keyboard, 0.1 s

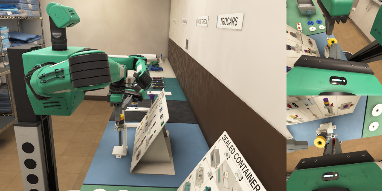R -104 418 956, 0 100 0, -2 0 -100, 7. L -84 401 1045, -45 50 -74, -85 0 52, 0. Base. Camera 623, 1 31 95, 100 -2 0

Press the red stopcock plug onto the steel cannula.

R> x7
